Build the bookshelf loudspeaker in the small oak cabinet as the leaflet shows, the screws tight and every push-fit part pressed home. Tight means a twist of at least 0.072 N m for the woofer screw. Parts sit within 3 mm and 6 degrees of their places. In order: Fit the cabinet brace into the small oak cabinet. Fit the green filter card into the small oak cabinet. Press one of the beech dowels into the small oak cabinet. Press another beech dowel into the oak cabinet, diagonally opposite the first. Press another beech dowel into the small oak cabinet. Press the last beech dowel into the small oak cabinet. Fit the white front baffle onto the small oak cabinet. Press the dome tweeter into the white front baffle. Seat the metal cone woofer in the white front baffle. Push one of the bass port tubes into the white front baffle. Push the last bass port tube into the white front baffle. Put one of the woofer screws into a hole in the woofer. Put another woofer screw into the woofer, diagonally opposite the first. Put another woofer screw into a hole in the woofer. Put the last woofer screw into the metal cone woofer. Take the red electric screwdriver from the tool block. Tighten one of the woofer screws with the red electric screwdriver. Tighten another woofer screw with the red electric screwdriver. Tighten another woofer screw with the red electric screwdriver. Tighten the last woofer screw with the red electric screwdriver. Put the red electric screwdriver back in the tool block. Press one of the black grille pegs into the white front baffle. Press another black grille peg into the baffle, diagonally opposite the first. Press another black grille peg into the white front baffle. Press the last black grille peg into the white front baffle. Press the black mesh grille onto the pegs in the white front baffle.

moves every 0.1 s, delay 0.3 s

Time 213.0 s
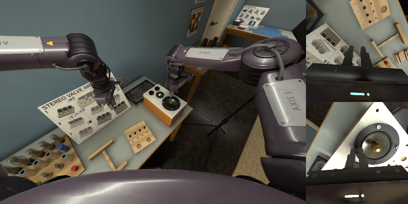C552 R531630366500600500501500400008e571536307 L451607325500600500500500400018e395516279 E500552

R501504498
R501504498
R500503498
hold
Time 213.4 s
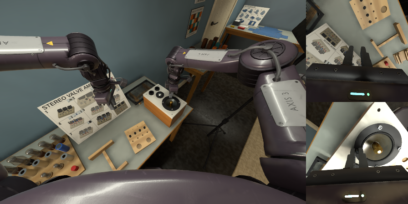C552 R531633366500600500501500400008e571537307 L451607325500600500500500400018e395516279 E500552

hold
R501500499500500500500
hold
hold
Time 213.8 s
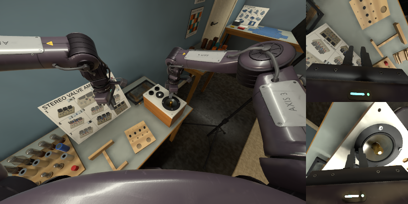C552 R531633366500600500500500400008e570537308 L451607325500600500500500400018e395516280 E500552

hold
R501499499
hold
hold
hold
hold
R501499499500500500510
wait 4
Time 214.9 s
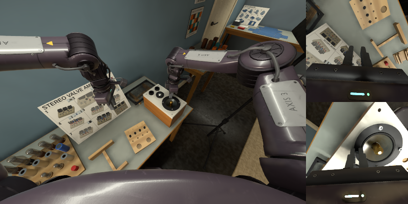C552 R531633366500600500501500400008e571537307 L451607325500600500500500400018e395516279 E500552

hold
R500496497
R500490497
R502481495
R504471491
